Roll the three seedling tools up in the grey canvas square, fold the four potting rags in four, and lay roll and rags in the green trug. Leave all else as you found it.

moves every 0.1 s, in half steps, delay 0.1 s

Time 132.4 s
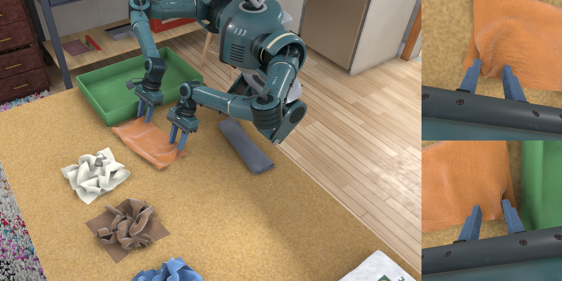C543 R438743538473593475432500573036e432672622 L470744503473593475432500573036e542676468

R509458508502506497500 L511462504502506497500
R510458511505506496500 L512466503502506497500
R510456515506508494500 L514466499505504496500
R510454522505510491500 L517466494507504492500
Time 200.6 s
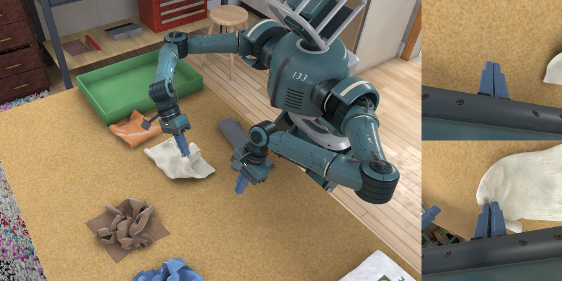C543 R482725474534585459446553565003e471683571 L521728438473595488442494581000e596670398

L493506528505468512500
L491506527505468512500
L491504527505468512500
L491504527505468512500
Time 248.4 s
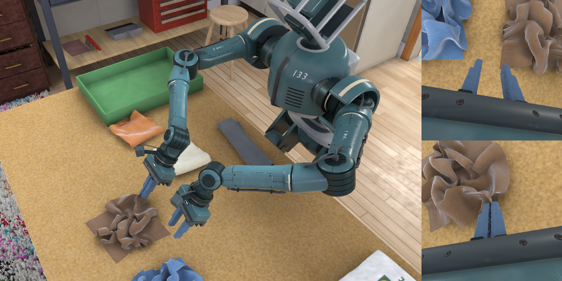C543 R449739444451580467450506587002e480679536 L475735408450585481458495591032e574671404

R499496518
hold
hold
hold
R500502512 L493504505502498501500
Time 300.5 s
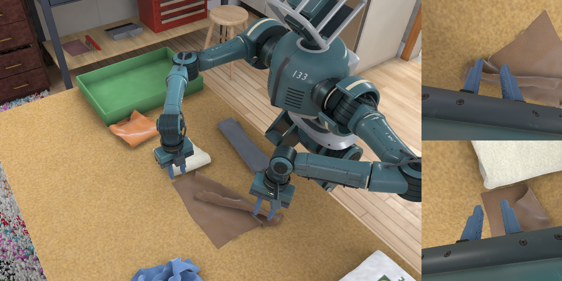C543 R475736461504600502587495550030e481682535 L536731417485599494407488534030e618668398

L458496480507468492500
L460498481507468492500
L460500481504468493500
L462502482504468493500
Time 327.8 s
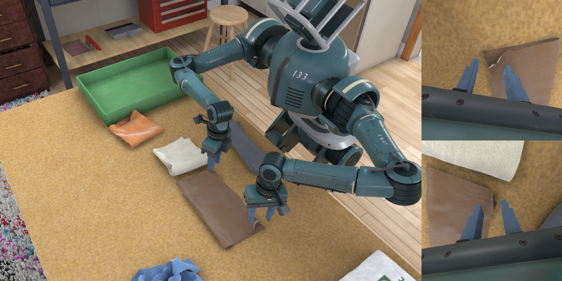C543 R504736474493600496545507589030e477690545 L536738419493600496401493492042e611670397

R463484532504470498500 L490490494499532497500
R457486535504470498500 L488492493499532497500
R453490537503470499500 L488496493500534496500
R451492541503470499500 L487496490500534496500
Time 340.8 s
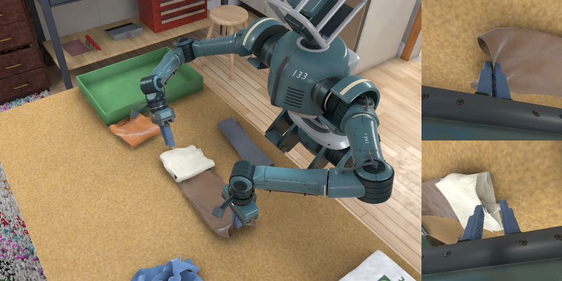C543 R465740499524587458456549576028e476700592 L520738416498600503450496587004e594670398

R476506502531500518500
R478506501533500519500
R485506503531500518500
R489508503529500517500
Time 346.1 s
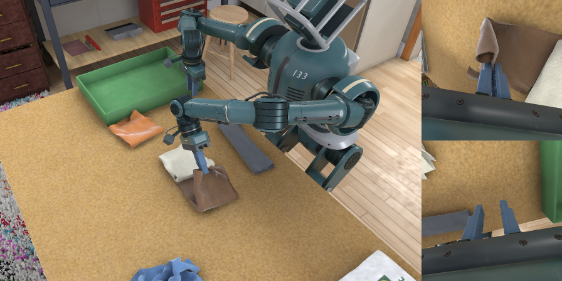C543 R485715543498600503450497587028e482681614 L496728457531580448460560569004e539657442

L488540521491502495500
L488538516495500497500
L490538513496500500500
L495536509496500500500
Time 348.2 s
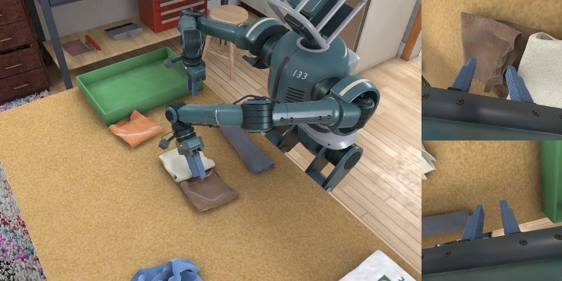C543 R485715543498600503450497587028e482681614 L493739463532577445462564567050e532667453

L506478497519500511500
L506470494524500514500
L505472496522500513500
L503482499514500508500
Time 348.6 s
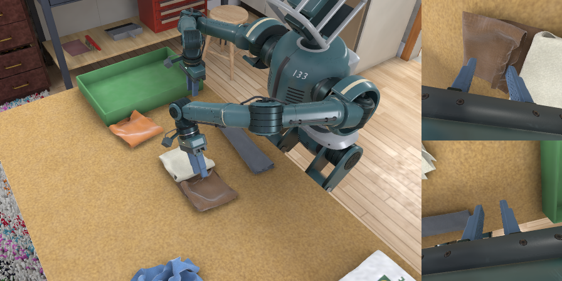C543 R486715543498600503450497587028e482681614 L494734462525586456457551574050e536662445

hold
L500500500
hold
hold
hold
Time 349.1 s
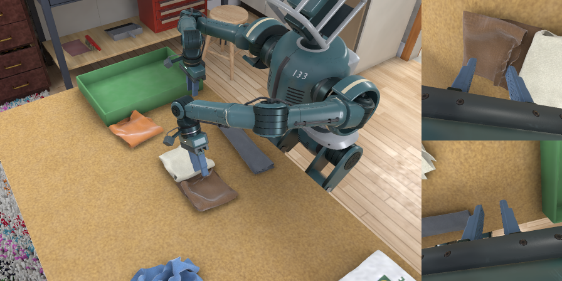C543 R485715543498600503450497587028e482681614 L494733462523588459456547576050e539660441

L508502493510500506492
L519504488519500511500
L522506485522500513492
L519506490525500512492
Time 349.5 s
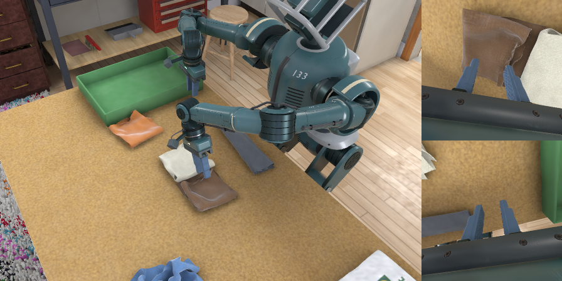C543 R486715543498600503450497587028e482681614 L497734459517594469453535581038e544659432

L516506493525500512492
L513508494522500513492
L512516495522506510492
L511524497522512510492
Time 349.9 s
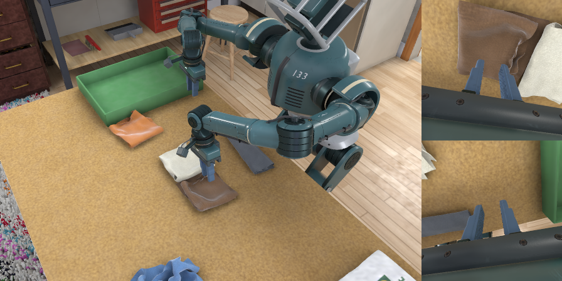C543 R486715543498600503450497587028e482681614 L500735458509598484451518586022e551660423

L508532498523516511492
L507536500522516510492
L505530503520516509494
L505522507518514508496
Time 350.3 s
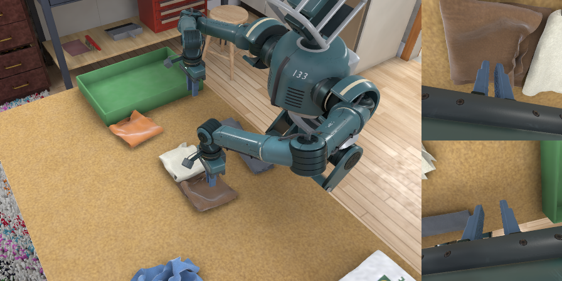C543 R485715543498600503450497587028e482681614 L502743458499600502463498593006e560667413

L502512513513510505497
L498504520506506501500
L494500526503504499500
L492500530502504501500
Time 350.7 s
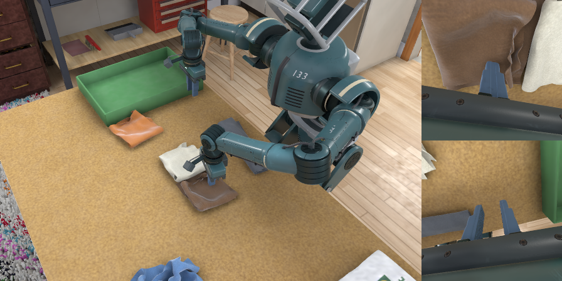C543 R485715543498600503450497587028e482681614 L501744461497600508468491594000e561669411

L495502529502502501500
L497502526502500501500
L498502524502500501500
L498502524e485492514
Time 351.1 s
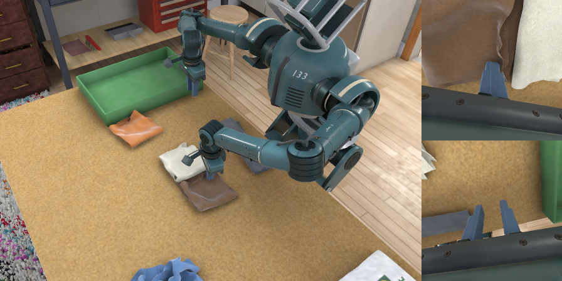C543 R485715543498600503450497587028e482681614 L500745468497599510469490595000e557670414

L498502524e485492514
L499500522
L499502513
hold
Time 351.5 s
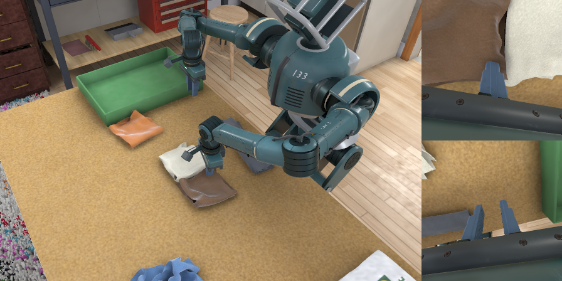C543 R485715543498600503450497587028e482681614 L500745472497599510469489595000e555669417

L500500500
hold
L500496500
L500482500499500502500
L499468497496500502500
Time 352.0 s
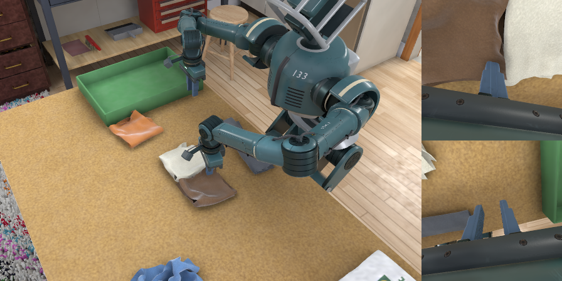C543 R485715543498600503450497587028e482681614 L500743472496599510469489595000e555668417

L500462496495500504500
L498464492494498506500
L496468475493496508500
L497470454494496510500
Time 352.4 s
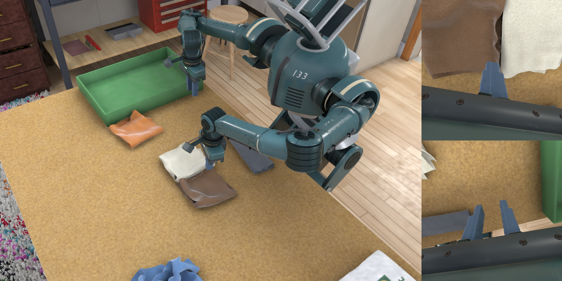C543 R485715543498600503450497587028e482681614 L500736471493600506469492595000e556664416

L496470428493496512500
L493472408491494511500
L493476396491494511500
L491480393492494514500
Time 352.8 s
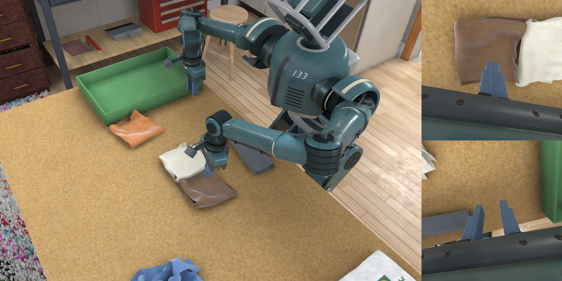C543 R485715543498600503450497587028e482681614 L498730454484599500465495594000e565661410

L491488397492494514500
L492494407491494511500e541500482
L490498413492494509500
L490498418492494509500
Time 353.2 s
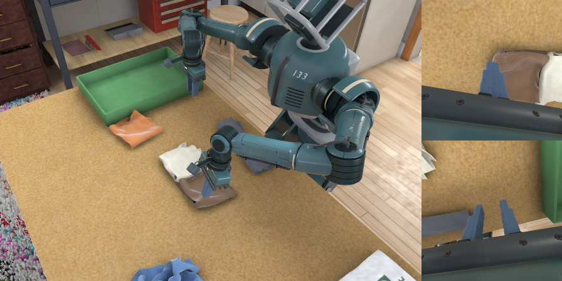C543 R486715543498600503450497587028e482681614 L496728432475597493462497592000e577661404

L491502421493492508500
L490502422495492509500
L488504421495494509500
L488508421493494508500
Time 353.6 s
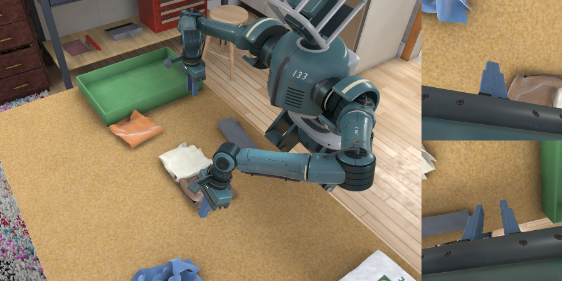C543 R485715543498600503450497587028e482681614 L494728412469594487457498590000e584664401

L487510423492492509500
L488514426494492510500
L487516423494492510500e506508497
L487518430493494508500
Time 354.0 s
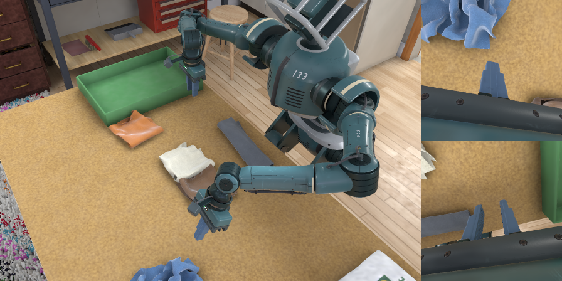C543 R486715543498600503450497587028e482681614 L492731397464591481452499588000e585667400

L492512458495496504500
hold
hold
hold
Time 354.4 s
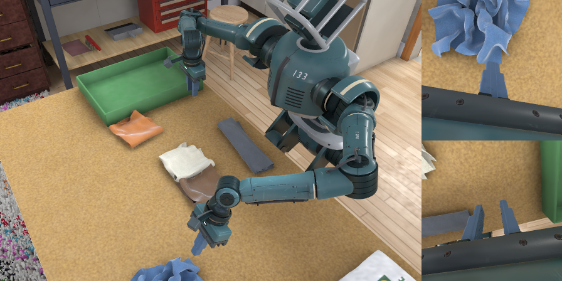C543 R485715543498600503450497587028e482681614 L490733390462590478450500587000e585668400

hold
L487518499
L473534498
L471540497
L477534496
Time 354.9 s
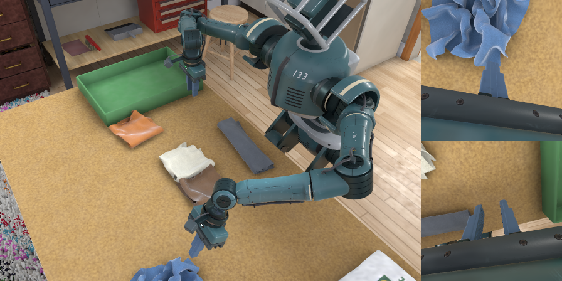C543 R485715543498600503450497587028e482681614 L487738390463590478450500587000e580671401

L484526495
L490522497
L492518498
L494516499
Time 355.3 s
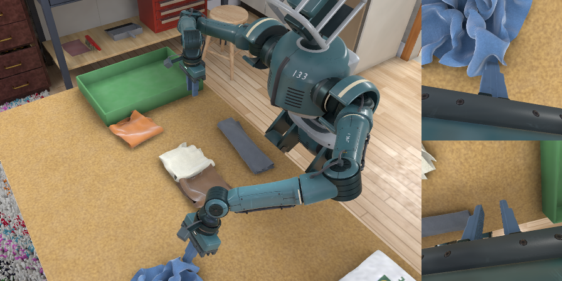C543 R485715543498600503450497587028e482681614 L484743389463590478450500587000e578673402

L498512499
L501510498
L501508498
L500508500
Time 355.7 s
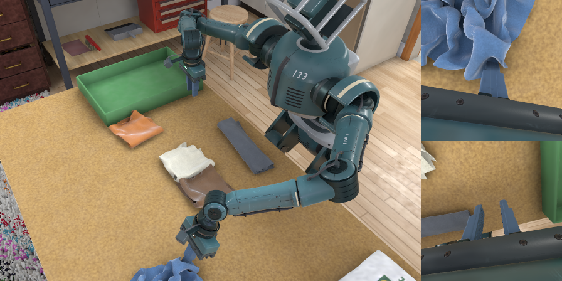C543 R486715543498600503450497587028e482681614 L483746389462590478450500587000e576675402

hold
hold
L502504513
L505504524
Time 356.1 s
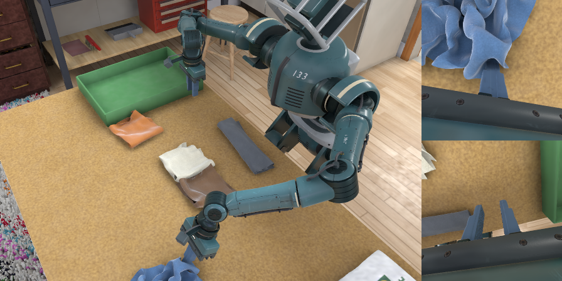C543 R486715543498600503450497587028e482681614 L483746389462590478450500587000e576675402

L506504529
L503504530
L503504530
L502504532
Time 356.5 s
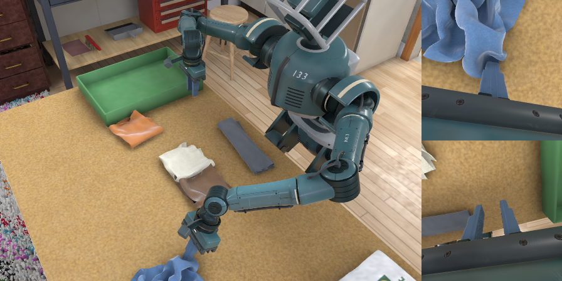C543 R486715543498600503450497587028e482681614 L484746395462590478450500587000e577674402

L502504532
L501504533
L501504533
L501504533
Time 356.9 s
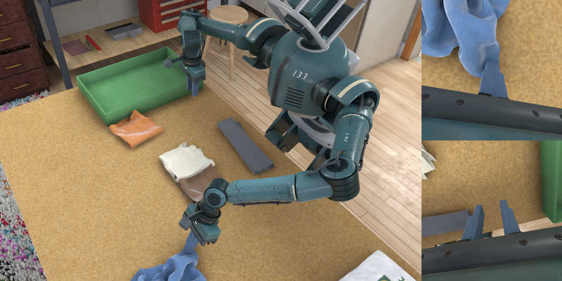C543 R486715543498600503450497587028e482681614 L484746400462590478450500587000e576673403

L501504533
L499504534e490490506
L499504534
L499504537
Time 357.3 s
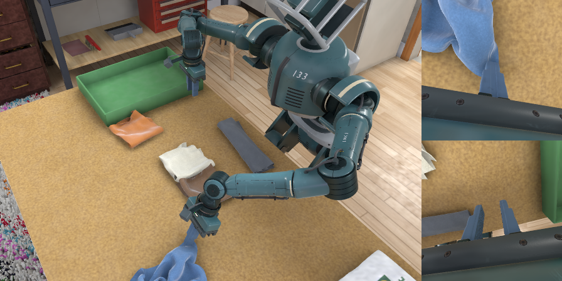C543 R486715543498600503450497587028e482681614 L484746407462590478450500587000e575672403

L499504534
L497504533
L499504522
hold
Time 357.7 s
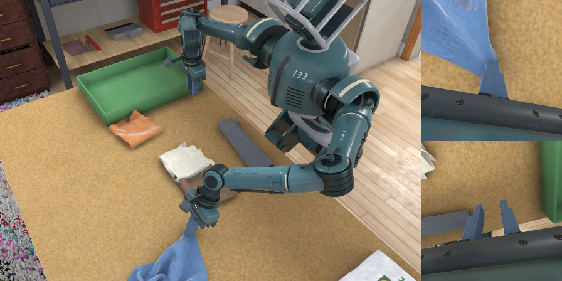C543 R486715543498600503450497587028e482681614 L484746413462590478450500587000e573671404

hold
hold
R499502486499498502500 L502496504
R497502473497498505500 L502488504
R497502466496498507500 L502480501
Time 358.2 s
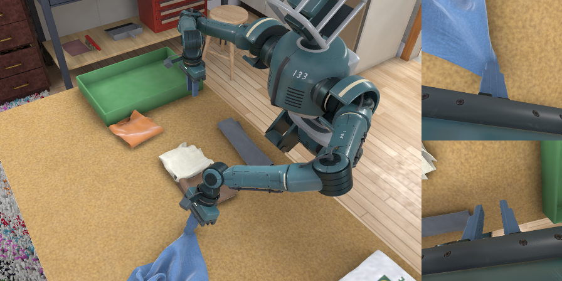C543 R485715541497600502450497586028e481681611 L484746415462590478450500587000e573671404

R498502468497498505500 L502480501
R498502480498498503500 L500488500
L500496500
hold
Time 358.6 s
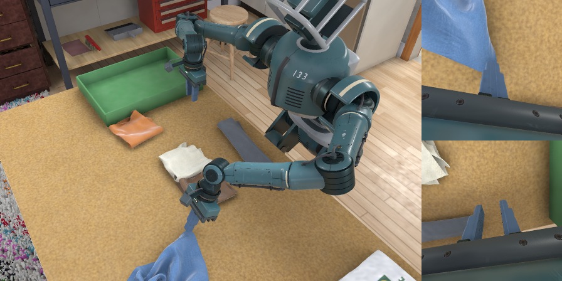C543 R485715536494600500449497586028e479682607 L484743415462590478450500587000e574670404

hold
R503504463496498502504e486486473 L507490492499500502534
R506508427493498508500e474480438 L516482484
R507508412494498510500e468488419 L519478479
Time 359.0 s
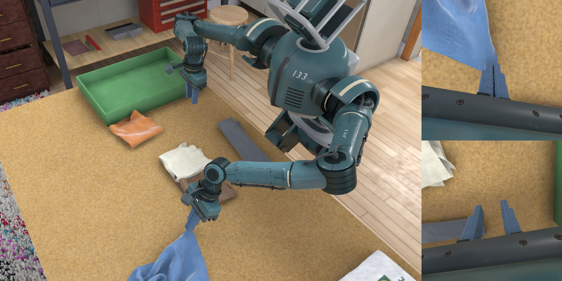C543 R485716528491600498448497585032e476679601 L486740413461590478450500587009e576669403

R506508411494496510500e472498417 L519480479499500502500
R505510412492496509500e480502419 L517482480
R505510412491498511500 L518482478
R504510414491498511500 L519484476499500502500
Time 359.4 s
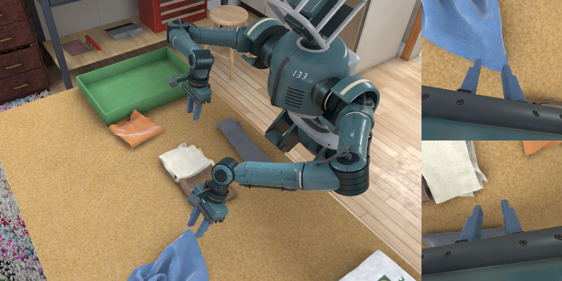C543 R487718509484598493446497584032e471679583 L490736408461589477450500587034e582667401

R503510411492496509500 L517486475
R502512413492496509500 L515492474
R502514413492496509500 L516496472499500502500
R500512412492498509500 L517498471
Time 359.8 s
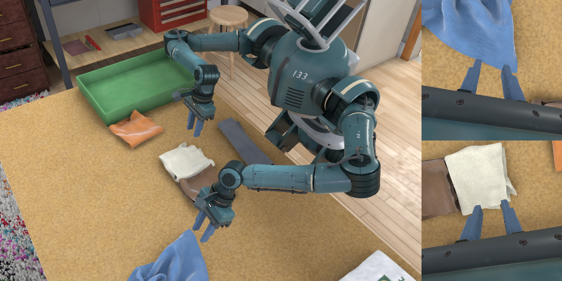C543 R487721489477596487444498583032e471680565 L493734403459588477450500587034e588667400

R499512414492498509500 L517500471
R500514412492498509500 L516500468
R500516412492498509500 L516500468499500502500
R499516414492498509500 L517500466
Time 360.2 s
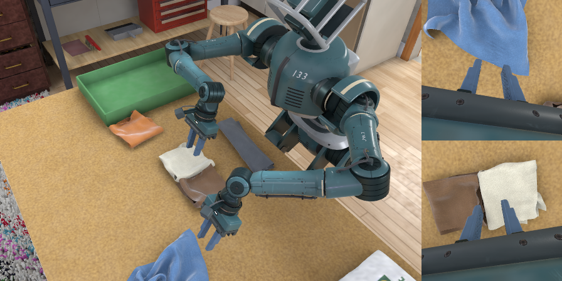C543 R488724470471594482443498582032e475681549 L497734396459588476450500587034e593668398

R498516413493498508500 L516500465e523498497
R498518413493498508500 L514500464499500502500e520498498
R496518412492500509500 L515500462
R496518412492498509500 L516500461
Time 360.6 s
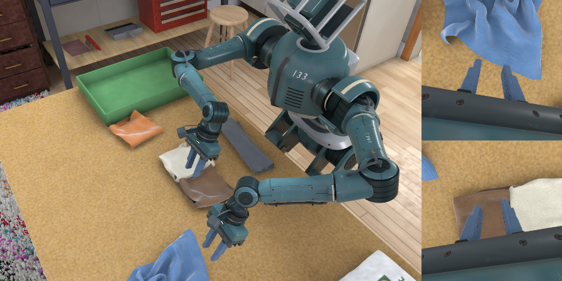C543 R487727454466591478443499582032e479682538 L500734389458587476450500587034e596669398

R495520414490498508500 L515500462499500502500
R493522413490498508500 L516502461
R494520411493498508500 L515502458
R494520411493498508500 L515502455
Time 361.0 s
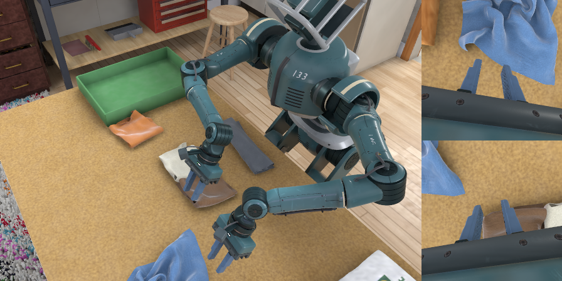C543 R486732432460588472442499581032e491684521 L504734379457587475450500587034e601670397

R492520419492498509500 L513502459499500502500
R494514450 L508500475
hold
hold
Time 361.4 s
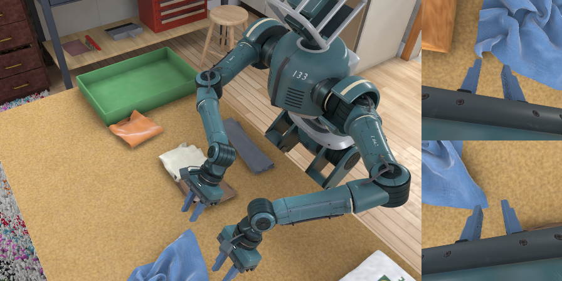C543 R485735420457585469441499581032e500686512 L506734373457587475450500587034e603671397

L499500502
R501500498 L500502500500498500492
R501506491497496501500 L500504496497490505500
R500512484496490502500 L502508492492482509493
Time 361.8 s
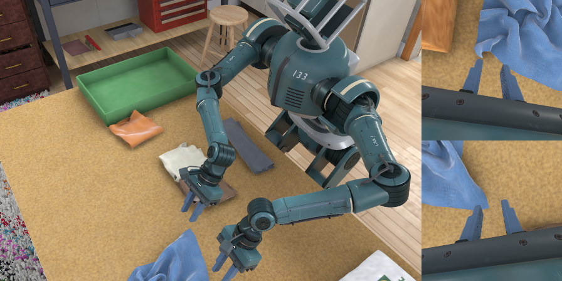C543 R485735420457585469441500581032e500686512 L506734373457586474449500586026e603671397

R498516483496488502500 L504510489491478511500
R498514483498488503500 L504512489492478509500
R500512484498490503500 L503514488492476509500e496502500
R499514486496490502500 L503512488491476511500e493498500
